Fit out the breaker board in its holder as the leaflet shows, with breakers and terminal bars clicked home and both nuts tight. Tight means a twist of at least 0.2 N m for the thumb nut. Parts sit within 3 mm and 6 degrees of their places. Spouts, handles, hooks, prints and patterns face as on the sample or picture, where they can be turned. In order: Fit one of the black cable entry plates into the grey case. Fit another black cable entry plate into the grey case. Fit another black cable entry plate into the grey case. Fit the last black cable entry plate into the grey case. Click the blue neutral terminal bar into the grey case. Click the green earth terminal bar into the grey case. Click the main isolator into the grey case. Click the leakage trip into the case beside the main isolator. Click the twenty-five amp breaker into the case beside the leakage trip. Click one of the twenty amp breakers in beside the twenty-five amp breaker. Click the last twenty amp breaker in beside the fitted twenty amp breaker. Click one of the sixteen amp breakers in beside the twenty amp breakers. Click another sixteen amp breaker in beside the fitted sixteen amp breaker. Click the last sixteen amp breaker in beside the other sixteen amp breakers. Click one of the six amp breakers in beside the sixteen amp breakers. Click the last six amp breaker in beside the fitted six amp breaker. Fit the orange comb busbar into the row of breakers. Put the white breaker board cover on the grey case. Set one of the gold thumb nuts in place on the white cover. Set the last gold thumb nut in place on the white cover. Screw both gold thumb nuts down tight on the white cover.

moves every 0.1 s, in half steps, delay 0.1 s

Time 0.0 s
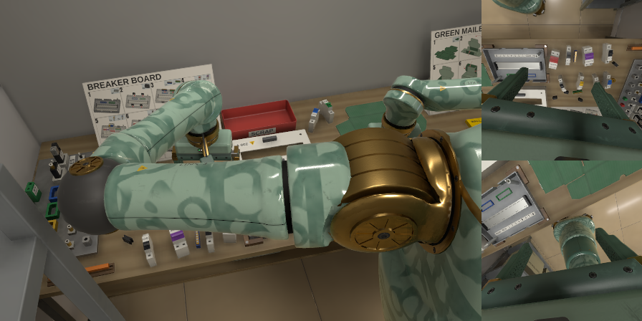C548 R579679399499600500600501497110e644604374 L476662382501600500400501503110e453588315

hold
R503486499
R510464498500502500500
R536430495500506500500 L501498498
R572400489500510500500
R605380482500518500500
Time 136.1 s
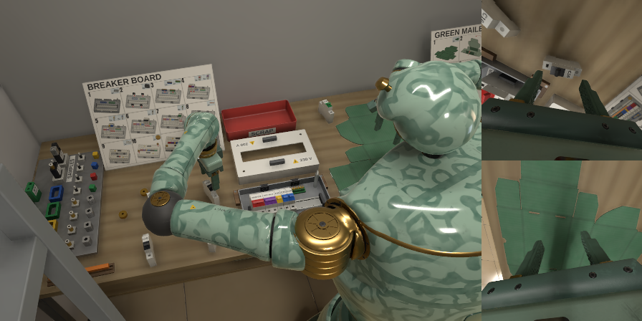C548 R602705453500600499445501584064e674659459 L468719426500600500449500586064e455656355

L500538500
L500536500
L500526500
L501514498
hold
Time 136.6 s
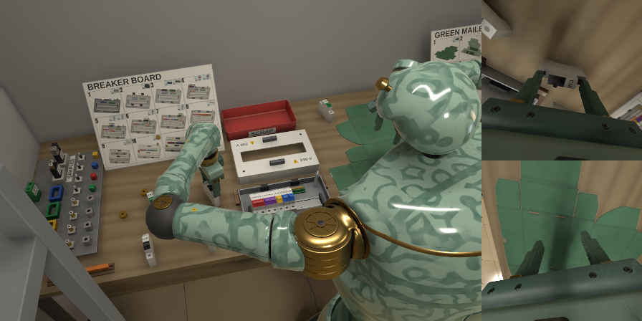C548 R602705453500600499445501584064e674659459 L468728426501600500449500586064e455661355

hold
hold
hold
L500500500501500498469
hold
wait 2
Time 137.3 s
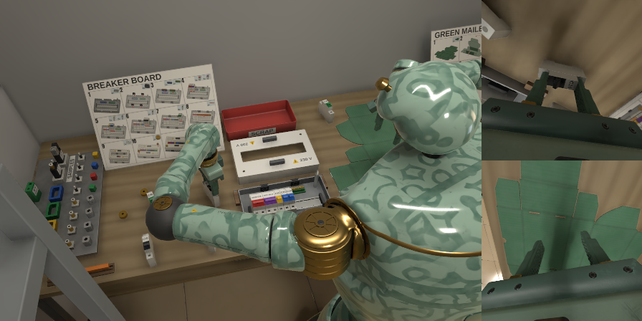C548 R602705453500600499445501584064e674659459 L468728426501600500449500586044e455661355

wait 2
L505478498
L515454496500502500500
L544420492502504501500
L578398487500508500500
L606398483500512500500
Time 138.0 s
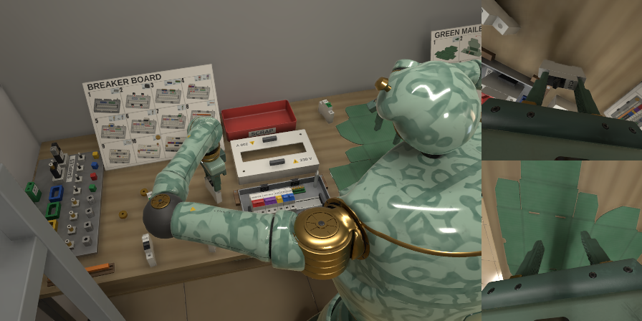C548 R602705453500600499445501584064e674659459 L472719425501600501450500587044e454657354

L621416479498518499500
L627452478498522499500
L629480478498526499500
L629494478499526497500
L629498478499524497500
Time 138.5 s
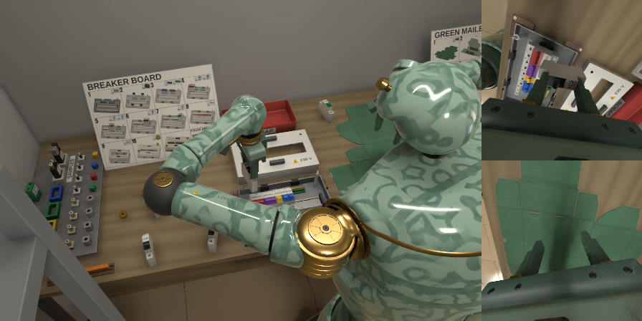C548 R602705453500600499445501584064e674659459 L505702419500600500467500595044e458646365

L626498479501518498500
L617500479501514498500
L588506485501510498500
L552518490
L525548494498502499500
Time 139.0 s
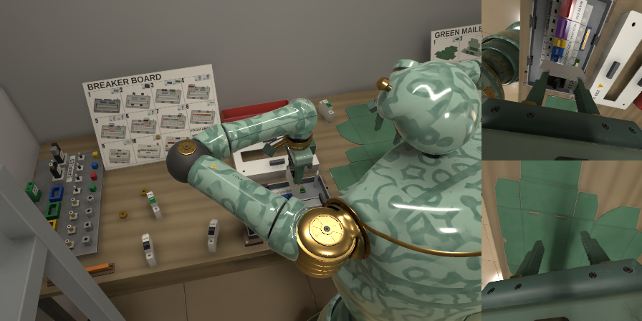C548 R602705453500600499445501584064e674659459 L531702415501600501480499598044e467644379

L508576497
L500574500
L500554500
L501528498
hold
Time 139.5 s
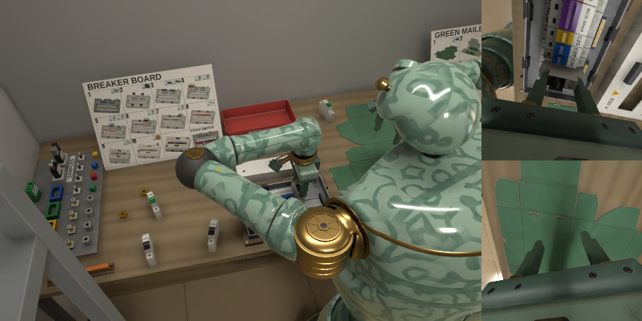C548 R602705453500600499445501584064e674659459 L534718414501600500481500598044e469655382

hold
hold
hold
L496506498
L495514497
L495520497
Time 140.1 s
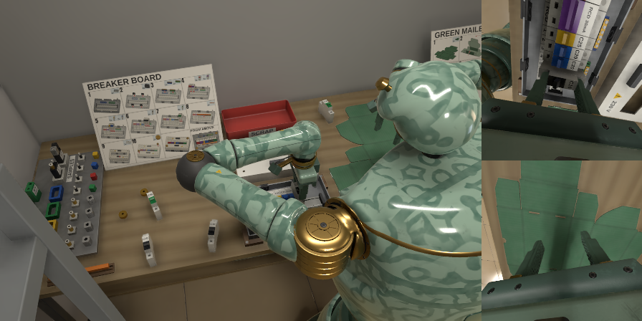C548 R602705453500600499445501584064e674659459 L534720414501600500481500598044e469656382

L495520497
L496520498502500501500
L498522499
L500520500
L500516500
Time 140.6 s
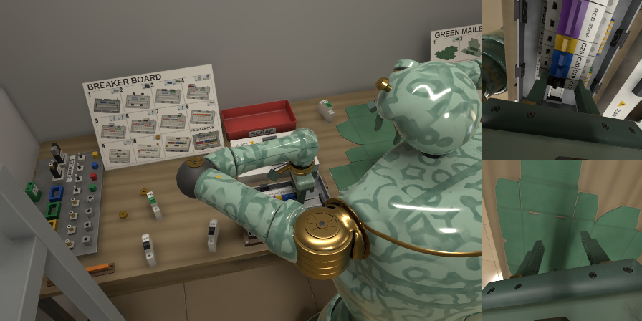C548 R602705453500600499445501584064e674659459 L533725414501600501481500598044e468660380

L500518500
L498522499
L498522499
hold
L500508500
L500496500
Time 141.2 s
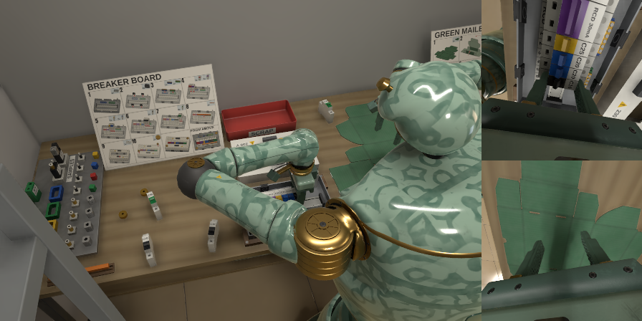C548 R602705453500600499445501584064e674659459 L533726414501600501481500598044e468661380

L501494498
hold
hold
hold
L500494500500500500520
hold
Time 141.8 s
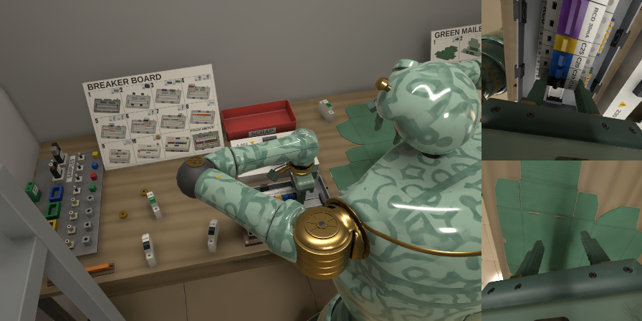C548 R602705453500600499445501584064e674659459 L533726414501600501481500598047e468660381

hold
hold
hold
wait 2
L495478496
L487456491
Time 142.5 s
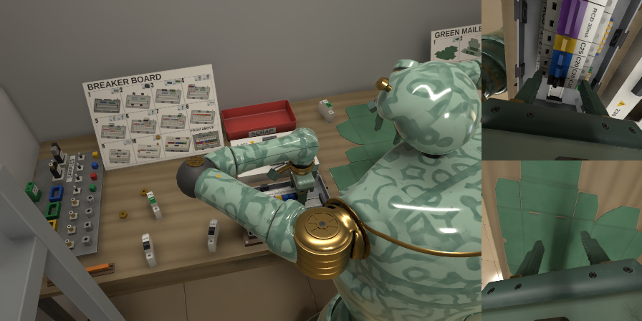C548 R602705453500600499445501584064e674659459 L533725414501600500481500598064e468660380

L455446478500504500500
L421450466500508500500
L396468453500514500500e438492385
L383488447500518500500
L379500443499520502500
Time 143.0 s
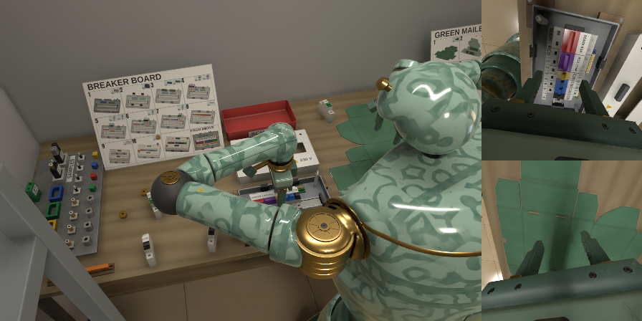C548 R602705453500600499445501584064e674659459 L515714406501600501488499599064e458653365

L377502442499522502500
L376500444497522501500
L378500445499520502500
L387502449499514502500
L404504455499510502500
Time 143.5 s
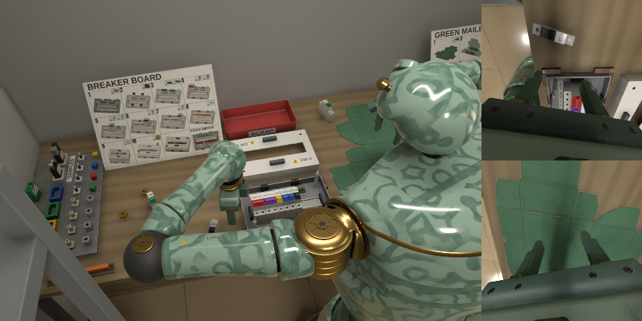C548 R602705453500600499445501584064e674659458 L483714392501600501506499600064e451654329

L438514472499506502500
L469526485
L491520496
hold
L500500500
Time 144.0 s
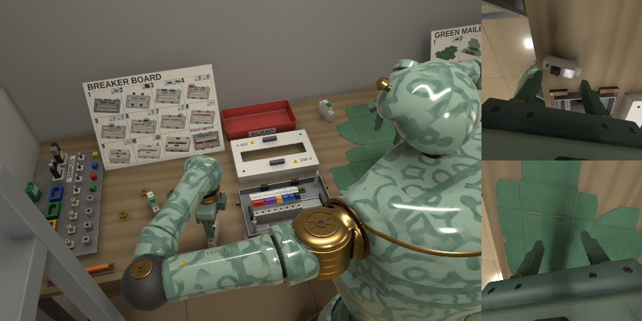C548 R602705453500600499445501584064e674659459 L471718387501600501510499600064e453654317

hold
L501502498
L501508498500502500500
L500518500
L502530501
L500540500
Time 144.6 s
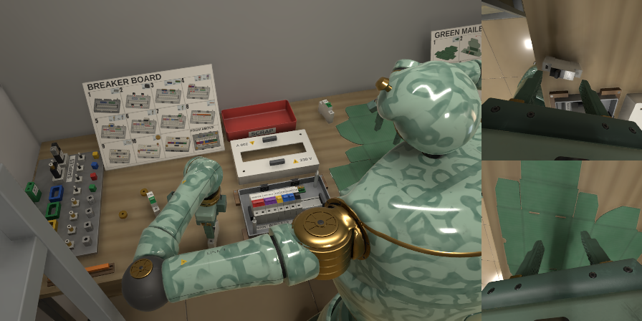C548 R602705453500600499445501584064e674659459 L471720387501600500511499599064e453655317

L501536498
L501528498
L501514498
L500504500
hold
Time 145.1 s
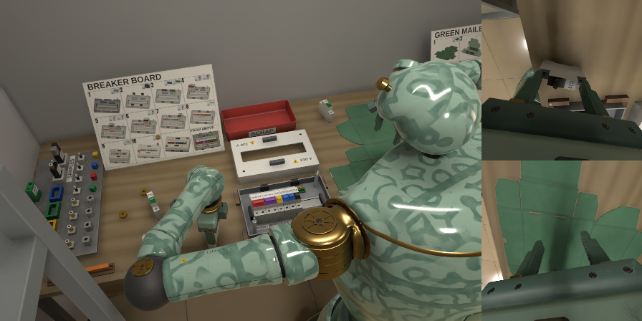C548 R602705453500600499445501584064e674659459 L471728387501600501511499599064e453658318

hold
L501500498500500500469
hold
hold
L500498500
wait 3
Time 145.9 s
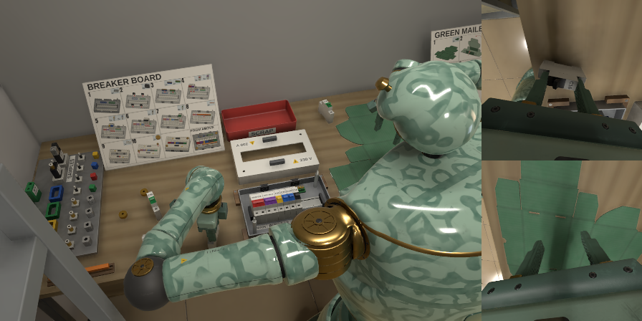C548 R602705453500600499445501584064e674659459 L471728387501600500511499599044e453658318

L506476501
L515450505
L546416520500496500500
L579394534500492500500
L605400545498490499500e490462593
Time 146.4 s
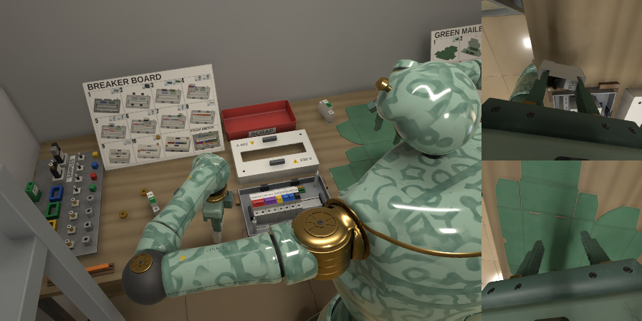C548 R602705453500600499445501584064e674659459 L478715390500600501509499600044e452655320

L619422552498486499500e496456621
L623456554498482499500
L626482553501478498500
L625496550501478498500
L625498550501480498500
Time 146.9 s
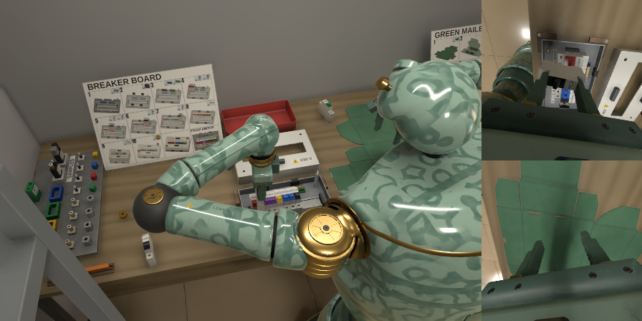C548 R602705453500600499445501584064e674659459 L508702403500600500493500600044e453646351

L624500552501484498500
L617500548501488498500
L589504537501492498500
L559514525501494498500
L530546510
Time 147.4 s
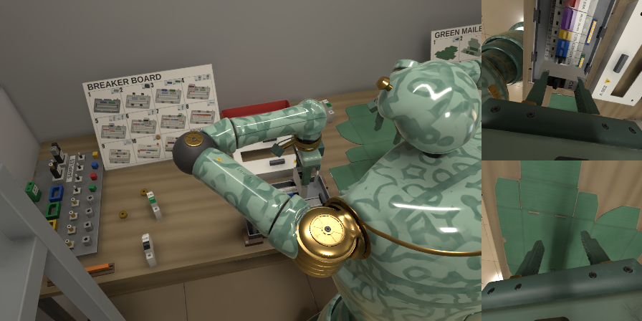C548 R602705453500600499445501584064e674659459 L536702414500600500482500598044e469641382

L510576503
L501578498
L501558498
L501532498
hold
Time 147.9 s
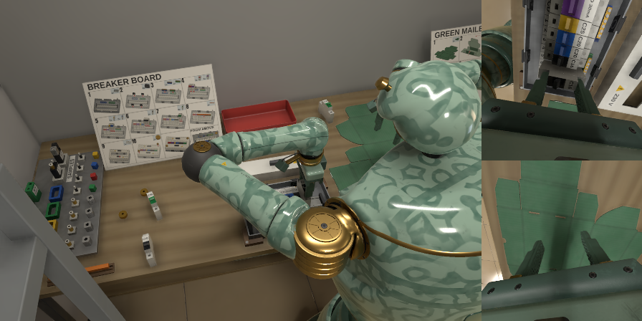C548 R602705453500600499445501584064e674659459 L538719415501600500481500598044e472653386

hold
hold
hold
L498506499
L496512500
L494518499
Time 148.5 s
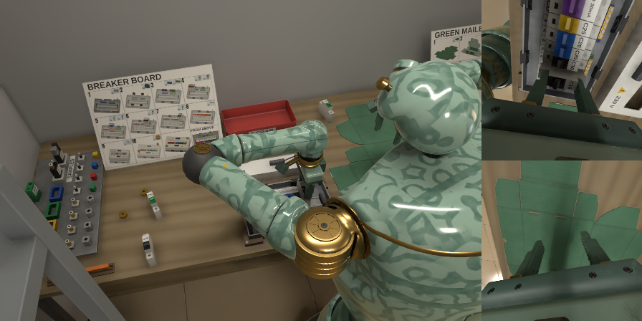C548 R602705453500600499445501584064e674659458 L538720415501600500481500598044e472654385

L495520497
L497522496
L499520497e501524498
L500518500
L500516500
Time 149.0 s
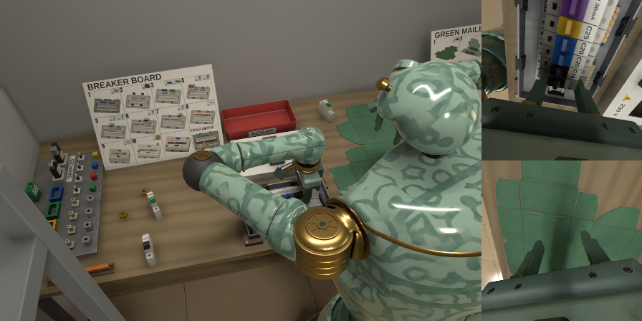C548 R602705453500600499445501584064e674659459 L537726414501600500481500598044e471659384

L500516500
L500520500
hold
L500518500
L500508500
L500496500
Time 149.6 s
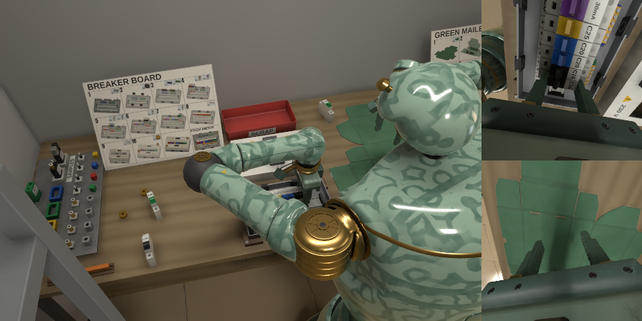C548 R602705453500600499445501584064e674659459 L537726415501600500481500598044e471660384

L500494500
L500492500
hold
hold
L500494500500500500520
hold
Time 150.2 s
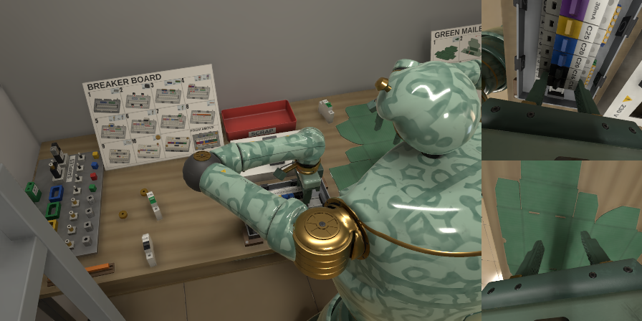C548 R602705453500600499445501584064e674659459 L537726415501600500481500598045e471660384

hold
hold
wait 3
L495474497
L482450491
L447444481
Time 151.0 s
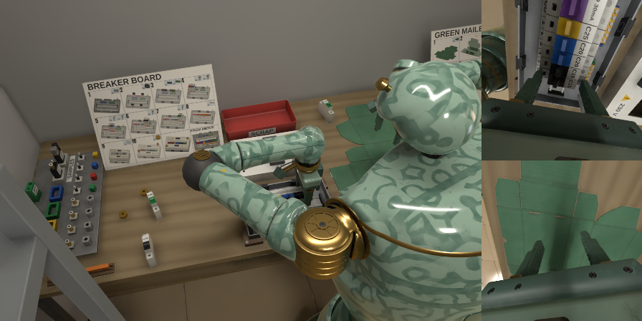C548 R602705453500600499445501584064e674659459 L537723415501600500481500598064e471658384

L411454468500498500500
L384472459
L371490455499496502500
L367500453499496502500
L365500452499496502500
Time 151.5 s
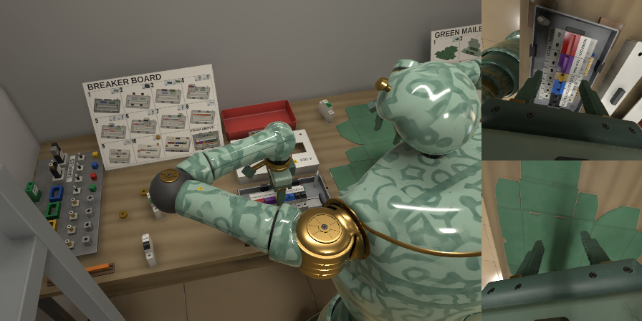C548 R602705453500600499445501584064e674659459 L513714407501600501479500598064e456651361

L364500451499494502500
L365500452499494502500
L365502452499494502500
L364502451499492502500
L364500451499492502500
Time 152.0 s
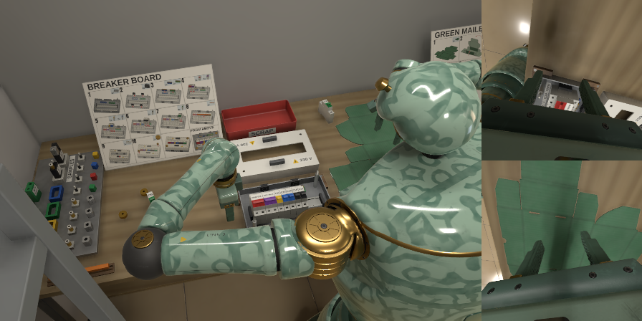C548 R602705453500600499445501584064e674659459 L478714395501600501475500597064e451652327

L364500451499494502500
L365500454499496502500
L367502453
L375502454499498502500
L391504460499498502500
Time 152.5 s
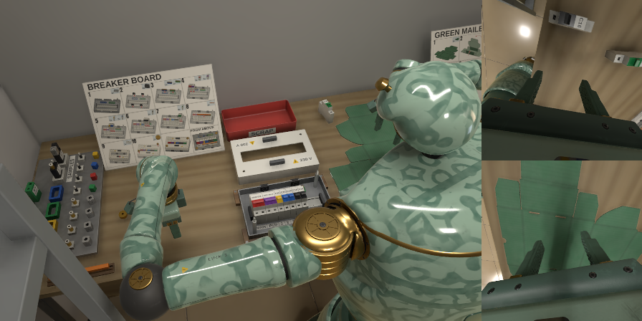C548 R602705453500600499445501584064e674659459 L443714383501600501470500595064e454652311

L426514475
L463524489
L487520496
hold
hold
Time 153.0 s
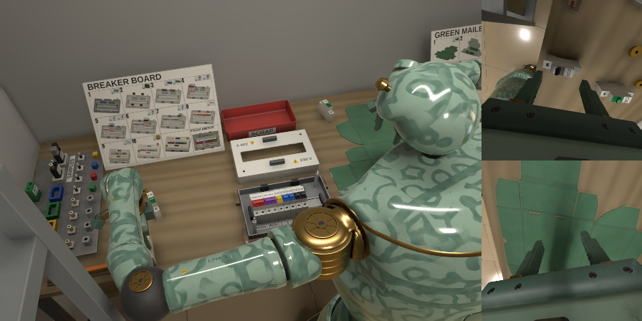C548 R602705453500600499445501584064e674659459 L426717378501600500469500595064e454653311

hold
L502510501
L502520501500498500500
L501532498
L501540498
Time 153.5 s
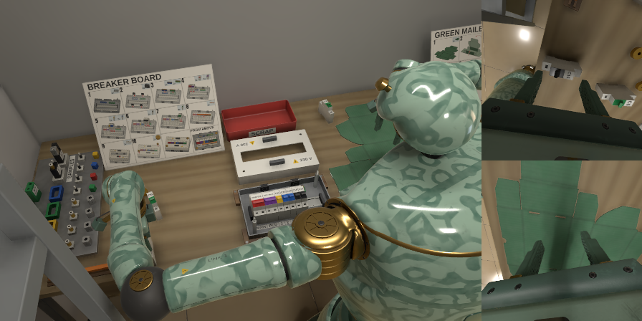C548 R602705453500600499445501584064e674659459 L426720378500600500469500595064e454653311

L500538500
L500528500
L501514498
hold
hold
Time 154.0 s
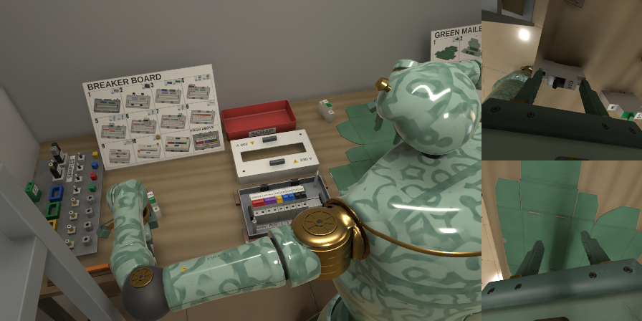C548 R602705453500600499445501584064e674659459 L426728378501600500469500595064e454655313

hold
L500500500502500501469
hold
hold
hold
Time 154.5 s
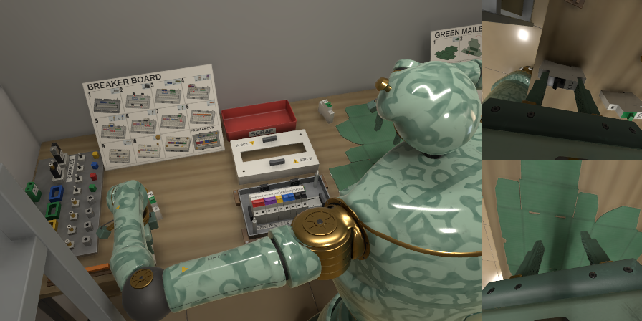C548 R602705453500600499445501584064e674659459 L426728378500600501469499595044e454655312

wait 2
L508476502
L519446507
L553410519
L588390530498502499500
L615398538e496476509
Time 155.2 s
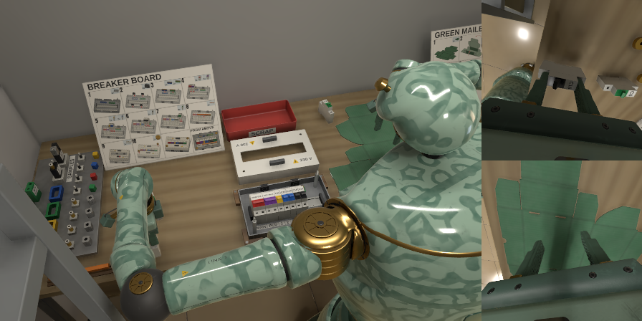C548 R602705453500600499445501584064e674659459 L434715380500600501469499595044e454653310

L628428543499504497500
L632462545501504498500
L634486545501504498500
L634498545499506497500
L638500545499506497500
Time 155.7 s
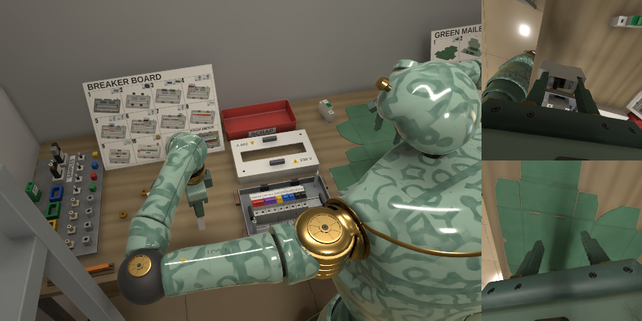C548 R602705453500600499445501584064e674659459 L467702391500600501472499596044e452650318

L636498545501506498500
L636498545501506498500e501482612
L636498545500506500500
L635500546500506500500
L635500546501506498500
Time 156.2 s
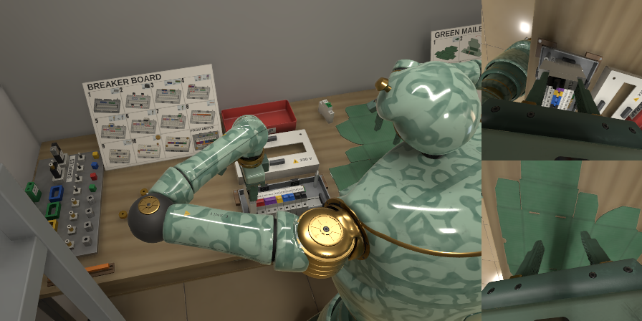C548 R602705453500600499445501584064e674659459 L502702402499600500477499597044e452646345

L636498545
L635498544501504498500
L628500543
L608502535
L575512524
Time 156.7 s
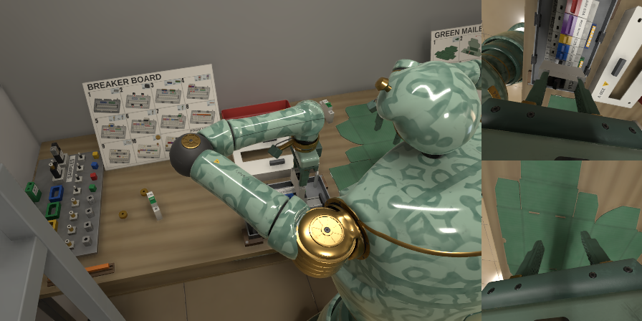C548 R602705453500600499445501584064e674659459 L536702414499600500481500598044e468641380

L539542512
L513574502e509566513
L503578499
L501564498
L501536498500502500500
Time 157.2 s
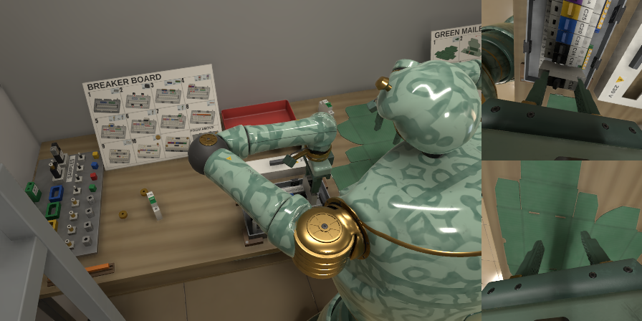C548 R602705453500600499445501584064e674658458 L543716416500600500481500598044e475651389

hold
hold
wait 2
L498506499
L495514497500498500500
L495518497
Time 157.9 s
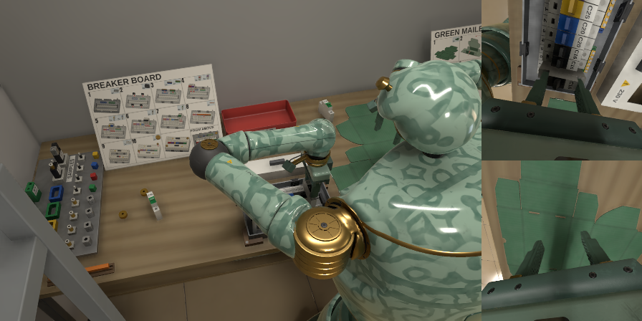C548 R602705453500600499445501584064e674658458 L542720416500600500481500598044e475655389

L495520497
L496522498
L498520499
L500518500
L501516498
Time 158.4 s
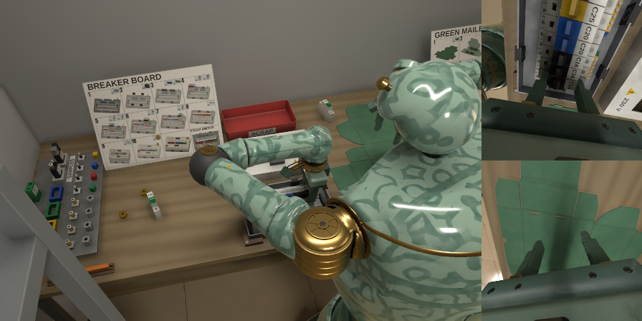C548 R602705453500600499445501584064e674659458 L541725415500600500481500598044e475659388

L501518498
L501522498
hold
L500518500
L500506500
L500496500
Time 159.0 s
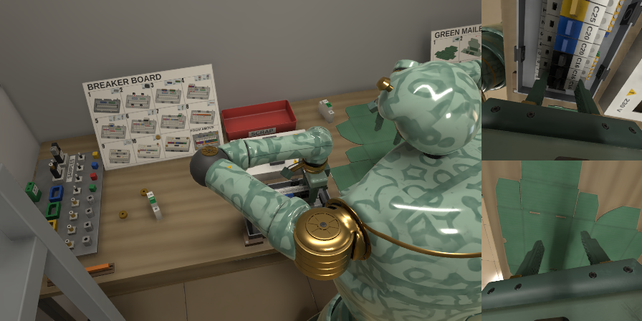C548 R602705453500600499445501584064e674659458 L541726415500600500481500598044e475659388

L500492500
hold
hold
hold
L500494500500500500520
hold
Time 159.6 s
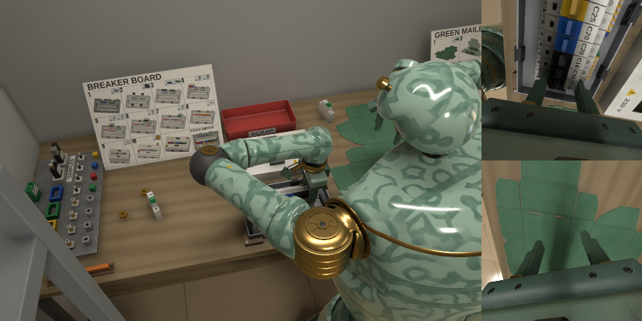C548 R602705453500600499445501584064e674658458 L541726415500600500481500598044e475659388

hold
L501498498498500499500
hold
hold
hold
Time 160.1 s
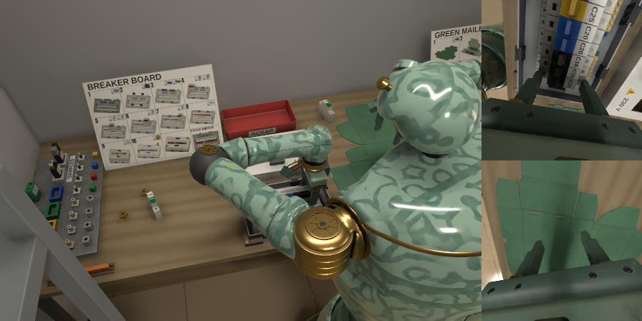C548 R602705453500600499445501584064e674658458 L541725416500600500480500598064e475659388

hold
hold
L499500497
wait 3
L494474499
L480450499
L445444500500498500500
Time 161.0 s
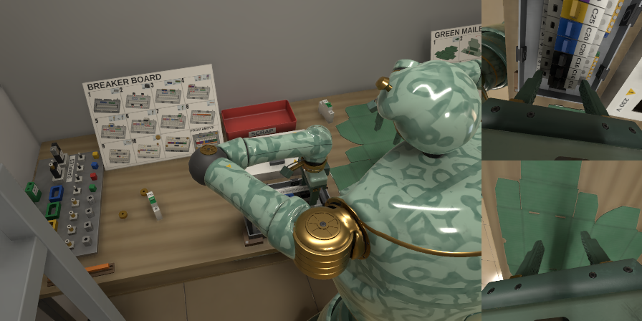C548 R602705453500600499445501584064e674659458 L541723415500600500481500598064e474657388

L405454498500496500500e440476428
L377472497500494500500e430494406
L363490498500494500500
L359500498500492500500
L359500498499490502500
